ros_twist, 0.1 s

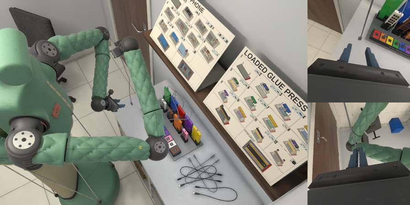R 431 341 564, -43 56 -71, -79 -61 0, 6. L 402 258 160, 56 43 -71, 61 -79 0, 42. Base. Camera 578 -699 1625, 3 54 -84, 100 -9 -3

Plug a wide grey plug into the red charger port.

right_twist: {linear: {x: 0.000, y: 0.000, z: 0.000}, angular: {x: 0.00, y: 0.00, z: 0.00}}
right_gripper: {position: 0.000}
left_twist: {linear: {x: 0.044, y: 0.016, z: -0.047}, angular: {x: 0.05, y: -0.02, z: 0.13}}
left_gripper: {position: 0.042}
cmd_vel: {linear: {x: 0.000, y: 0.000}, angular: {z: 0.00}}
